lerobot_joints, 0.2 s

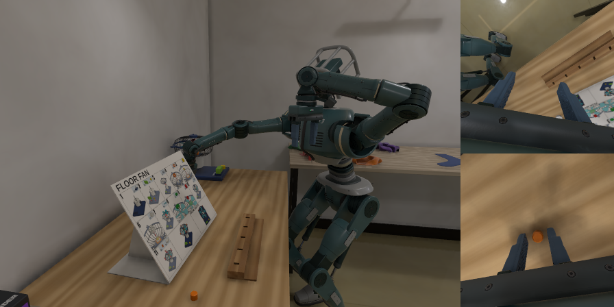R joints 87 14 -110 34 -88 71 -109, 671 -254 25, 16 -19 -97, -75 -66 1, 32. L joints 152 59 -125 107 -56 102 141, 369 301 331, 1 -1 -100, 99 16 0, 68. Torso joints 301. Base. Camera 914 1059 507, -34 -91 -23, -94 35 0
{"right_j1.pos": 86.9, "right_j2.pos": 14.3, "right_j3.pos": -109.7, "right_j4.pos": 33.7, "right_j5.pos": -88.4, "right_j6.pos": 71.4, "right_j7.pos": -109.1, "right_grip.pos": 29, "left_j1.pos": 152.3, "left_j2.pos": 58.9, "left_j3.pos": -124.5, "left_j4.pos": 106.9, "left_j5.pos": -56.2, "left_j6.pos": 101.7, "left_j7.pos": 141.4, "left_grip.pos": 62, "t1.pos": 300.5, "forward.pos": 0.0, "left.pos": 0.0, "turn_left.pos": 0.0}

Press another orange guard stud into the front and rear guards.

{"right_j1.pos": 86.2, "right_j2.pos": 13.9, "right_j3.pos": -109.7, "right_j4.pos": 32.8, "right_j5.pos": -88.4, "right_j6.pos": 70.9, "right_j7.pos": -109.4, "right_grip.pos": 29, "left_j1.pos": 152.3, "left_j2.pos": 58.9, "left_j3.pos": -124.5, "left_j4.pos": 106.9, "left_j5.pos": -56.2, "left_j6.pos": 101.7, "left_j7.pos": 141.4, "left_grip.pos": 62, "t1.pos": 300.5, "forward.pos": 0.0, "left.pos": 0.0, "turn_left.pos": 0.0}
